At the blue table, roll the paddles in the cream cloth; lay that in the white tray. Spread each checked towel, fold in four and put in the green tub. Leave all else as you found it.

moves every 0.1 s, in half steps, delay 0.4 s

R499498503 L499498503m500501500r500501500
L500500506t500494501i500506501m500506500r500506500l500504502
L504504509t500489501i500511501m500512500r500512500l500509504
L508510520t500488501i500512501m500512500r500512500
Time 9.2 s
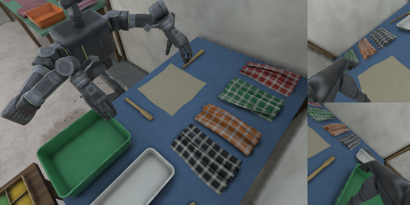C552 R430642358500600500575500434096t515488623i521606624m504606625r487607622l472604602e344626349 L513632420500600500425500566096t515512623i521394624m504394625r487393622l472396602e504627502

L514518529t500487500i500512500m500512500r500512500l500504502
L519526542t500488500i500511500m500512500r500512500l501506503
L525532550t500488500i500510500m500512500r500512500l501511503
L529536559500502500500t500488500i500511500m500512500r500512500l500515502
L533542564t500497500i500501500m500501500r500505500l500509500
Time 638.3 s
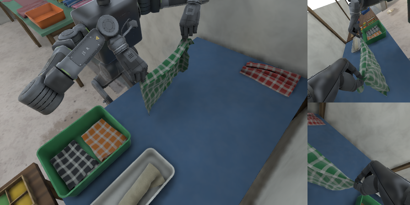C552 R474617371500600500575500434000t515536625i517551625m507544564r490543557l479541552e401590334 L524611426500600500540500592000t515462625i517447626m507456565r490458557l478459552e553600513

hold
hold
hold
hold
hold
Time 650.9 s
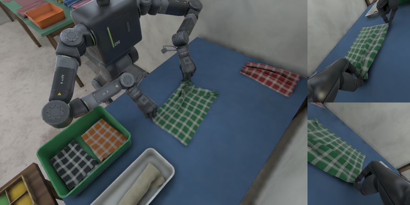C552 R479676367510599491574486434000t515536625i517551625m507544564r490543557l479541552e393623338 L525677426500600500469500595000t514462625i518448626m507456565r490458557l478459552e545625523

L500498500
R499500498 L502498499
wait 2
R500498500
R500498500499500498500
hold
R497498503501500502500 L495498504
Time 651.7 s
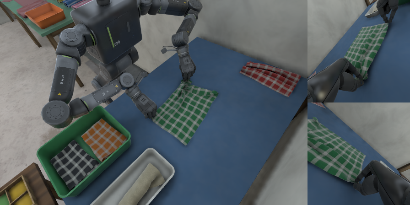C552 R479677367510599491574487434000t515536625i517551625m507544564r490543557l479541552e393623338 L525677426500600500469500595000t514462625i518448626m507456565r490458557l478459552e545625523

R494498507504500505500 L486498512
R492498508505500507500 L480498519
R492498508508500508500 L477496523
R493498505 L482496518
R497498503503500503500
L497498503
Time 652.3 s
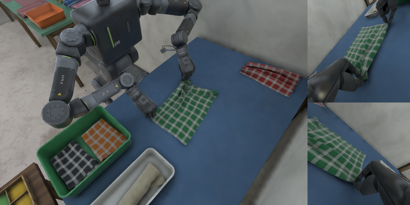C552 R478677367508599493574489434000t515536625i517551625m507544564r490543557l479541552e393623338 L523677428500600500469500595000t514462625i518448626m507456565r490458557l478459552e545625525

hold
hold
R498498501 Lt502491497i501510497
Rt500502499i500501500m500500502r500499502l501500501 Lt501499498i499501499m500500502r500500502l501500502
R498498501501500502500t500487500i498519502m500500506r500498504l501499504 L499498503t501514500i498484501m500500506r500503503l501502503
Rt500478499i498529500m500498508r500498507l501497504 Lt501524500i498475501m500502508r500500505l500502505
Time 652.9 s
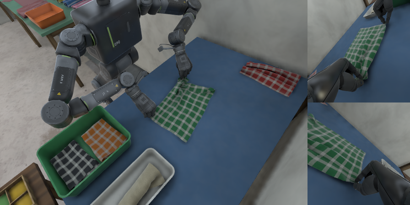C552 R477677368505600495574493434000t515536625i517551625m507544564r490543557l479541552e393622338 L521676430500600500469500595000t514462625i518448626m507456565r490458557l478459552e545625526

R500496500501500502500t500479500i498528500m500499507l500499505 L499498503t501523500i499477500m500502505r500501503l500501503
R498496501503500501500i499519498m500500502r500499504l500500504 L499496503t500513499i499485498m500501503r500500502l500500502
R498494501503500503500i500507499m500501502 L500496504m500499502r500500502l500500502
Rl500500501 L502494504r500500502
R498492501502500504500 L502492506r500500502
R498488501504500505500 L503488507r500500502l501500501
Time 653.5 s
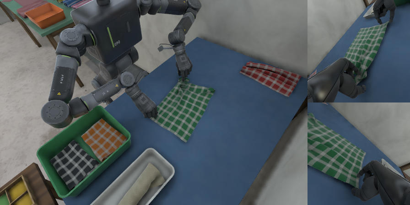C552 R477676368504600496575494434030t515515625i515578626m507543573r490540564l479539558e393622338 L521676431500600500469500595029t515485625i515424626m507458572r490459562l478461557e544624527

R498482501 L501484508
R497478499503500503500 L502478506500498500500
R499466498 L506464500500496500500
R505456496 L510452494500490500500
R510454494 L517448484500486500500
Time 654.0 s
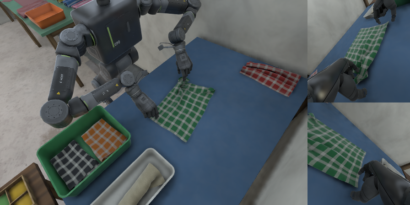C552 R476675369501600499575498434036t515512625i515582626m507544574r490540566l479539559e394621338 L521675432500600500469500595035t515488624i515419625m507457574r490459565l479461559e544623529

R513460490 L521456478500482500500
R518476486e513482495 L527474471500482500500
R524490484500498500500 L529490464500482500500
R532502483 L531502455500482500500e512510450
R537506480500498500500 L534506445500482500500
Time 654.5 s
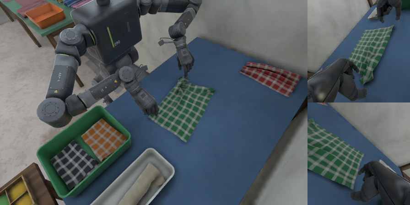C552 R477666368500600500575500434036t515512625i515582626m507544574r490540566l479539559e395617336 L524665431500600500462500592035t515488624i515419625m507457574r490459566l479461559e546620525

R542508476500498500500 L534510441499482498500
R542508476500496500500 L532510437499482498500
R538506478 L529508440499484498500
R534506482 L525506446500486500500
R524504486499498498500 L519506462500490500500
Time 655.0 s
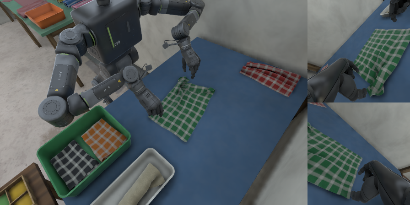C552 R485665363500600500576500434036t515512625i515582626m507544574r490540566l479539559e400616336 L531664420499600500448499586035t515488624i515419625m507457574r490459566l479461559e549623513

R516502491 L512504476499494498500
L504500490499496498500
R501498502500500500500
L500498500
hold
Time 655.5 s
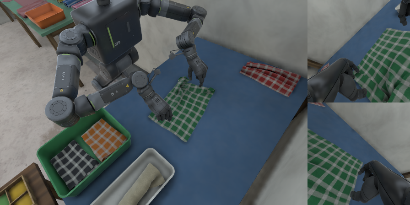C552 R493667358500600500577500436036t515512625i515582626m507544574r490540566l479539559e404616336 L538667407500600501439499579035t515488624i515419625m507457574r490459566l479461559e549627501

R500498500
R500500500 L499500503500498500500
R499502503 L499502503500494500500
R498508505500498500500 L499506503500486500500
R498512505500496500500 L499510503500476500500
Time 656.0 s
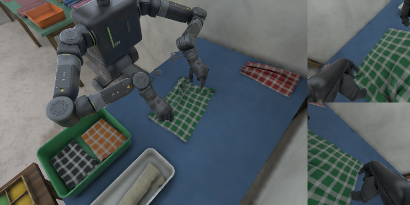C552 R494667358500600500577500436036t515512625i515582626m507544574r490540566l479539559e404617336 L538667406500600500438500578035t515488624i515419625m507457574r490459566l479461559e549627500

R500518504500496500500 L497516503500468500500
R500520504500496500500 L499520503500464500500e493516477
R500522506500496500500 L499522503500464500500
R499522507500496500500 L500522504499466498500
R499524507500496500500 L498524505499472498500
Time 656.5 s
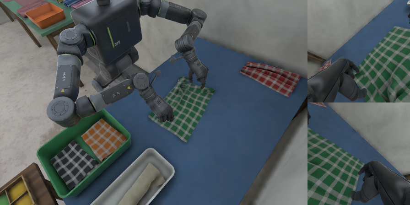C552 R494670359500600500578500438036t515512625i515582626m507544574r490540566l479539559e404618337 L538669407500600500427500568035t515488624i515419625m507457574r490459566l479461559e548629498

R498522505e501504502 L499522503500478500500
R499520503 L499522503500486500500
R501516502 L501520502
R498516501 L499520503
R499512503 L498514501
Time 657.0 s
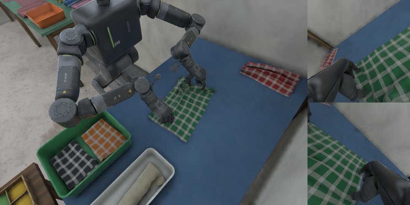C552 R494676360500600500580500440036t515512625i515582626m507544574r490540566l479539559e404620338 L538675407500600500412500547035t515488624i515419625m507457574r490459566l479461559e545634493

R499508503 L499510503
L501504508
L507500517i500500501
L511500526
Rt501500499 L516502533
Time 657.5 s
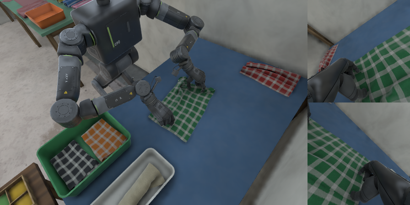C552 R494679360500600500580500440036t514512625i515581626m507544574r490540566l479539559e404621338 L538679407500600500410500544035t515488624i515419625m507457574r490459566l479461559e544636493

Ri500500499 L516502539
L519502540i500499500
L517502541t499500501
Rt501501500i501499500 L519502540e506484541
L517502541
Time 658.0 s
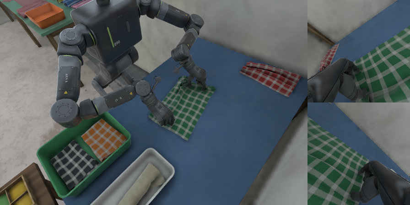C552 R494680360500600500580500440036t515512624i515582625m507544574r490540566l479539559e404622338 L541679412501600499411501545035t515488624i515419626m507457574r490459566l479461559e545635499

Rt500501501 L519502540
L519502540t497501500
Ri499500501 L519504540
L518504538t497501499i500500499
L515504537
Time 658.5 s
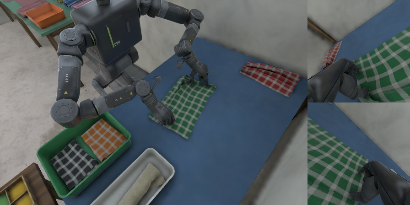C552 R494680360500600500580500440034t516513624i516581625m507544574r490540566l479539559e404622338 L545679421500600499410500545035t518487625i515419626m507457574r490459566l479461559e546632509

Rt500499500i499501500 L514502533t496501499
Rt499499500 L511500526t494500500
L510496520t494498500i500500501
L508490514
Rt499499500i499502500 L505482511t498499500
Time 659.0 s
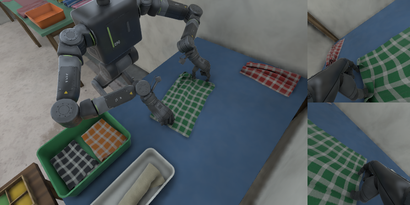C552 R494679360500600500580500440034t516513625i516580626m507544574r490540566l479539559e404622338 L549680429500600500410500544037t517490624i515419625m507457574r490459566l479461559e545629518

Rt499499500 L499470503500504500500t502500500
L494462492500508500500t503500500
L491458482500512500500
R497502499i500501499 L489460479500512500500
Rt499499499 L491470484500510500500
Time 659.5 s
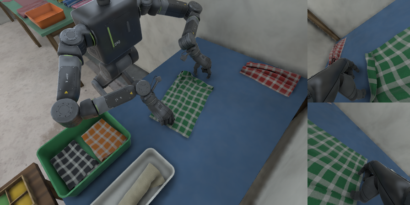C552 R494679360500600500580500440035t515513625i514581626m507544574r490540566l479539559e404622338 L551677432500600500411500545035t512488624i515419626m507457574r490459566l479461559e545627521

Le506490493
L497494499
Ri500500501
hold
Rt499499501i501499501 L498498496
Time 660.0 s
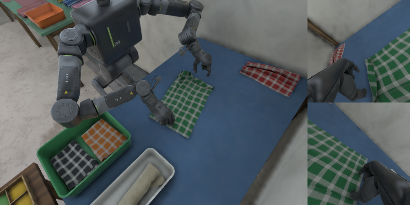C552 R494680360500600500580500440036t515512624i514582625m507544574r490540566l479539559e404622338 L549669429500600500415500552035t515488624i515419626m507457574r490459566l479461559e547624519

R498500501500498500500t500500501 L493500488500502500500
R499496503500496500500 L487502475500504500500
R500492504500494500500 L479504459500506500500
R503488507500494500500t501501500 L474506448500508500500
R503486507500494500500 L473506446500508500500
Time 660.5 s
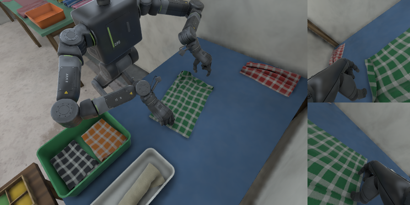C552 R494679360500600500580500440036t514511624i515581626m507544574r490540566l479539559e404622338 L548669428500600500415500552035t515488624i515419626m507457574r490459566l479461559e547624518

R504488509500494500500 L479508455500508500500
R501496508 L489514468499506498500
R502502510 L496522480499506498500
R502508510 L498528486500504500500
R504510509 L500530489500504500500
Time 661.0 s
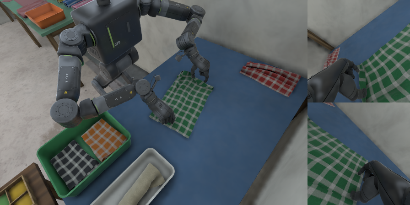C552 R495678361500600500583500444035t515512625i515581626m507544574r490540566l479539559e404621338 L543671417500600500418500557035t515488624i515419626m507457574r490459566l479461559e548628507

R502510506 L501526491
R500506504 L500520496
L506510504e501494508
L511502515
R499502503i499501499 L522496528
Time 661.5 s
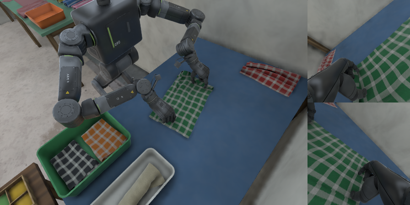C552 R496679363500600500584500445035t515512625i515581626m507544574r490540566l479539559e406622338 L543678413500600500420500560035t515488624i515419626m507457574r490459566l479461559e546632504

L526498537500502500500
L533498543
L533498543
Rt501499500 L532498541
L529498540
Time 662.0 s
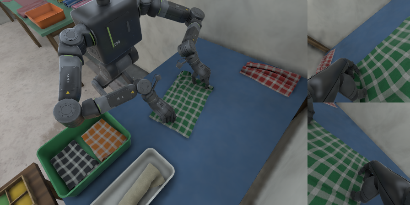C552 R496680363500600500584500445035t514513624i515582625m507544574r490540566l479539559e406622338 L547679416500600500421500561035t515488624i515419626m507457574r490459566l479461559e547630509

Ri501499501 L529500540
Rt502499500 L529500538
L524500531
L518498523
Rt501500500 L510494513
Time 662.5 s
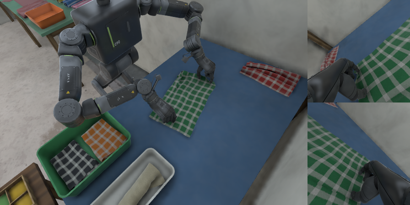C552 R496680363500600500584500445035t514512624i515582625m507544574r490540566l479539559e406622338 L555679426500600500421500561035t515488624i515419626m507457574r490459566l479461559e546626520

L505488507
Ri500500499 L501480502
Rt500501500 L498476501
L483474501500498500500
L466474501500496500500
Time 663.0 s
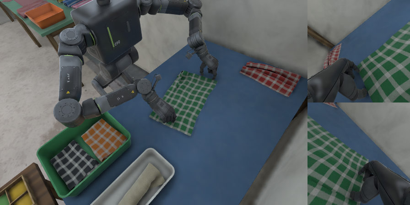C552 R496679363500600500584500445036t515512624i515581626m507544574r490540566l479539559e406622338 L559679431500600500421500561035t515488624i515419626m507457574r490459566l479461559e545623525

L444472500500492500500e505498487
L433474500500490500500
L436480498500492500500
L450486499500494500500
L471492499
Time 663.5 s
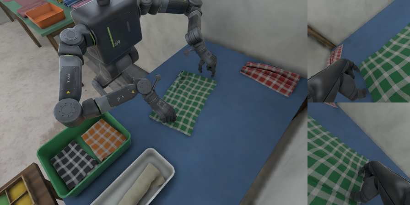C552 R496680364500600500584500445035t515512624i515582625m507544574r490540566l479539559e406622338 L554673432500600500419500559035t515488624i515419626m507457574r490459566l479461559e546622525

L487494501
L498498501
Ri500500501
hold
L496500500
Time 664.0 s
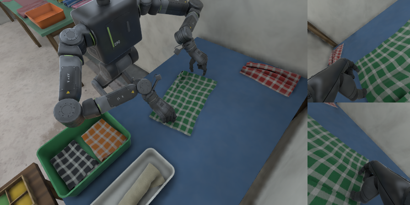C552 R496680364500600500584500445035t515512624i515582625m507544574r490540566l479539559e406622338 L544670432500600500417500555035t515488624i515419626m507457574r490459566l479461559e547624521

L490506502
L480514504500498500500
L473524507499498498500
L471528508499498498500
L474530506499498498500
L484526502
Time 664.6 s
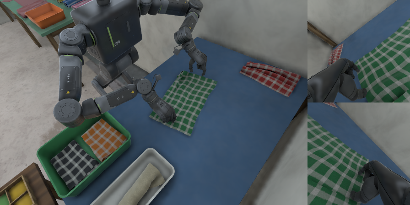C552 R496679364500600500584500445035t515512624i515581626m507544574r490540566l479539559e406622338 L542671432500600500416500555035t515488624i515419626m507457574r490459566l479461559e546624521

L492522501
Rt500501501 L498518501
Ri500500499 L498512501
L500508500
hold
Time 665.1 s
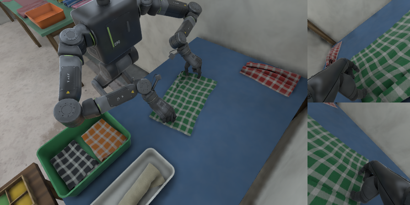C552 R496679364500600500584500445035t515512624i515581626m507544574r490540566l479539559e406622338 L537678433501600499416502554035t515488624i515419626m507457574r490459566l479461559e544629521

hold
Ri500500501
Rt500500499
Lt501499501
hold
Rt500503500i500497500 Lt501497500i500503499
Rt500505500i500495500 Lt501495500i500505500
Li500505500
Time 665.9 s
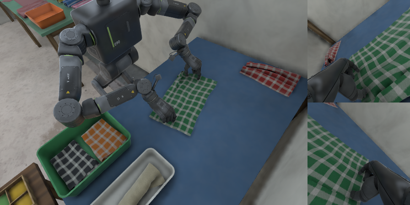C552 R496680364500600500584500445035t515513624i515581626m507544574r490540566l479539559e406622338 L537679433501600499416501554036t514488624i515419626m507457574r490459566l479461559e544629521

Rt500504500i500495500 Li500505500
Rt500504500i500494500 Li500505500
Rt500504500i500494500 Lt501495500i500505500
Rt500504500i500493500 Li500505500
Rt500504500i500493500 Lt501495500i500505500
Rt500504500i500493499 Lt501495500i500505500
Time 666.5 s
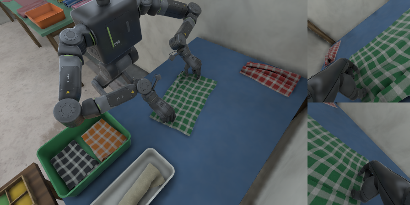C552 R496679364500600500584500445029t515516624i515577626m507544574r490540566l479539559e406622338 L537679433501600499416501554031t514487625i515425625m507457574r490459566l479461559e544629521

Rt500504500i501492499 Lt501494500i500505500
Rt500505500i501493500 Li500506500
Lt500494500i500506500
Rt500505500i500495500 Lt500494500i500506500
Rt500505500i500494500 Lt500493500i500506500
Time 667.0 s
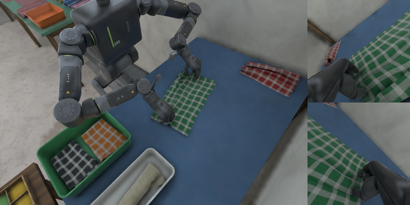C552 R496679364500600500584500445020t515521624i515568625m507544574r490540566l479539559e406622338 L537679433501600499416501554025t515484625i515433626m507457574r490459566l479461559e544629521

Rt500506500i500494500 Lt501492500i501506500
Rt500506500i501493500 Lt501492500i501507500
Rt500506499i501492499 Lt501492499i501507499
Rt500506500i501491499 Lt500492499i501508498
Rt500506500i501492498 Lt500493499i501506498
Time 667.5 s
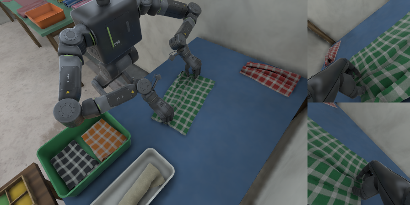C552 R496679364500600500584500445011t515526625i515560626m507544574r490540566l479539559e406622338 L537679433501600499416501554015t514478625i516441626m507457574r490459566l479461559e544629521

Rt500505500i501493498 Lt500494500
Rt500507500 Lt500495500
Rt500507499 Lt501495500
Rt501506499i501496499 Lt501494500
Rt501510497i502492497m500500498r500501498l500500498 Lt500493500
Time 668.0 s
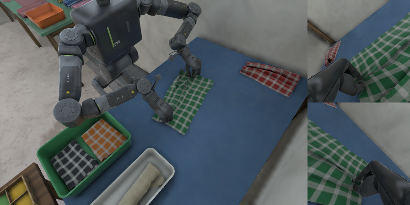C552 R496679364500600500584500445000t515533625i517549625m507544574r490540566l479539559e406622338 L537679433501600499416502554000t514469624i517451625m507457574r490459566l479461559e544629521

Rt501510497i502491497m500500497r500500497 Lt501495499i500501500
Rm500500497l501500497 Lt501491497i501507498m500500497r500500498l500500498
Rm500500497r500500497 Lt502491497i502509497r500500497
Rt501510497i500492497m500500497r500500497l501500498 Lm500500497r500500497l501500497
Rm500500497r500500497l500500498 Li501508497m500500497r500500497
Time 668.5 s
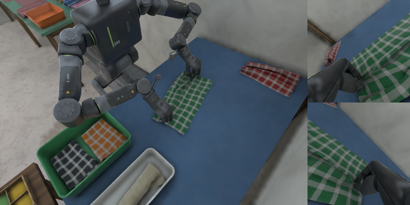C552 R496679364500600500584500445000t515535625i518549625m507544573r490540564l479539558e406622338 L537679433501600499416502554000t514464625i517449625m507457574r490459566l479461559e544629521

Rm500500497l500500498 L500504500m500500497r500500497l501499498
Rm500500497r499501498l500501498 Lm500500497r500500497l500500498
Rm500500497 Lm500500497r500500497l500500498
Rl500501499 Lm500500497r500499498l500499498
Rr500501499l500501499 Lr500499498
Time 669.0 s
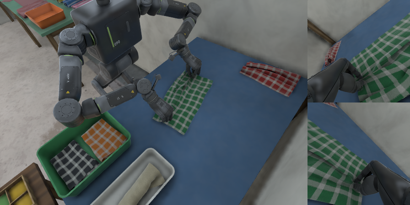C552 R496679364500600500584500445000t514535625i517548624m507544568r491540560l479539555e406622338 L537679433501600499416502554000t515464625i517449625m507456570r490459562l479461556e544629521

Rm500501499 Lm500499498l500499499
Rr500501499 Lr499499499l500499499
Rr500501499
hold
hold
hold
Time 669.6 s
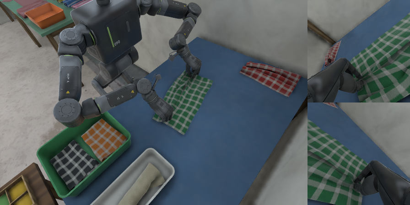C552 R496679364500600500584500445000t514535625i517548624m507545564r490542557l478541552e406622338 L537679433501600499416502554000t514464625i517449625m507455564r490458557l478459552e544629521

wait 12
R497498499 L500496500
R497488499 L500488500
R497474499500502500500 L500474500
R496462500 L499462498501502502500
R494458502500502500500 L497456499e511478495
R496458502500502500500 L497458499501502502500
R496466502e504478494 L498466501
R497474499 L498474501
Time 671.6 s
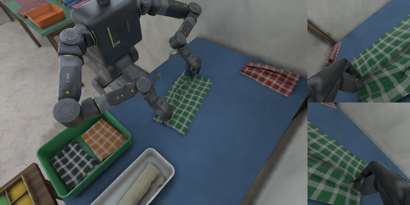C552 R496676364500600500583500444000t514535625i517548624m507545564r490542557l478541552e406621338 L537676433501600499416501554000t514464625i517449625m507455564r490458557l478459552e545628521

R498486501 L498486501
hold
hold
R498498501
hold
